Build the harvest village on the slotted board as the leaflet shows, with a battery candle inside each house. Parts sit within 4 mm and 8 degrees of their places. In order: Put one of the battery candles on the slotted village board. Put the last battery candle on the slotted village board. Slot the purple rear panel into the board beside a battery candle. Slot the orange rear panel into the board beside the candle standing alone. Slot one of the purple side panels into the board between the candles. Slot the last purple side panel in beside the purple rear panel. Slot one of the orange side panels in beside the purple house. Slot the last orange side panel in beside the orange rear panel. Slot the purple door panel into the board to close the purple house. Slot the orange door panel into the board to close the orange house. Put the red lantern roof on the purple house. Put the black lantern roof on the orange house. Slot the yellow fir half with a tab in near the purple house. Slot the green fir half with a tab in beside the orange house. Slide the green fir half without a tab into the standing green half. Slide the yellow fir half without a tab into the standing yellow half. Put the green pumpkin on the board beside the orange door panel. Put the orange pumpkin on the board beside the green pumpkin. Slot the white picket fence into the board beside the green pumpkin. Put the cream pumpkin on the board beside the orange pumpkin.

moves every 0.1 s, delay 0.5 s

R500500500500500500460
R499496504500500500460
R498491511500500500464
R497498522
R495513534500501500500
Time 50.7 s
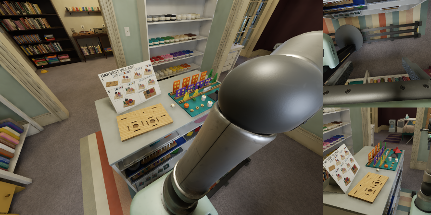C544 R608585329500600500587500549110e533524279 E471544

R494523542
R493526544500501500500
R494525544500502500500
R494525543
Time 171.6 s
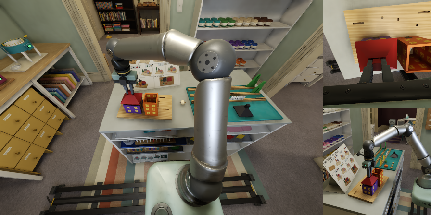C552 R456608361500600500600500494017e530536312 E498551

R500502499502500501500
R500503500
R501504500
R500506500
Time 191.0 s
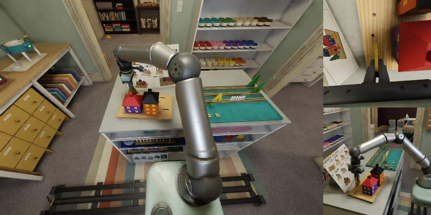C552 R448622385500600500495500400006e515550326 E498551

hold
hold
R500502500
R499505500
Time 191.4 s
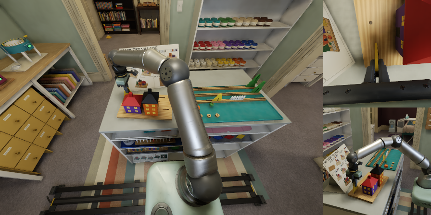C552 R442628386500600500494500400006e511555328 E498551

R499507500
R500507500
R500508500
R500510500
R500507500
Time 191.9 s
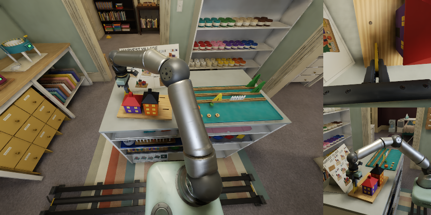C552 R442629386500600500494500400006e511555328 E498551

hold
hold
R500501500500499500511
hold
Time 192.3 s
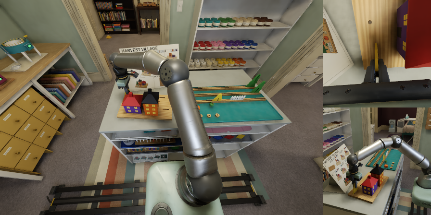C552 R442632386500600500494500400006e510556329 E498551

R500501500500500500500
hold
R500490500
R500473500
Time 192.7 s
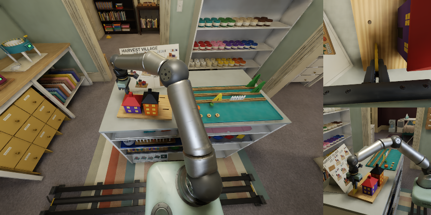C552 R442634386500600500494500400006e510556329 E498551

R503460500500500500510
R509454501e507489493
R522463504
R540481507500499500500
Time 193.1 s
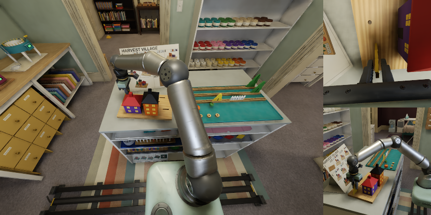C552 R442633385500600500495500400017e510556329 E498551

R551494509
R554498510500499500500
R554498509e533488493
R554498509500499500500
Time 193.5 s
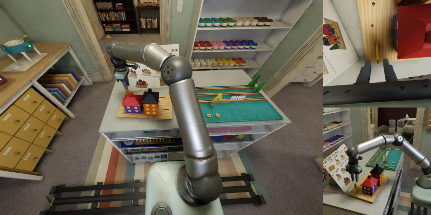C552 R445616386500600500495500400027e512552326 E498551

R554498510
R553498509500499499500
R553498509499498500500
R553498509e526496494
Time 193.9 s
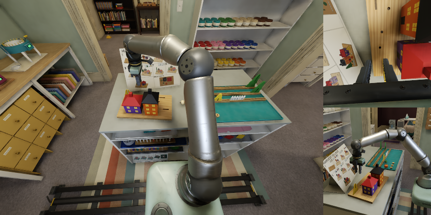C552 R467613390500600500496500400027e525545322 E498551

R554498509500499500500e525498495
R554498509e522498494
R553498509500499499500e520500496
R553498510e520501497
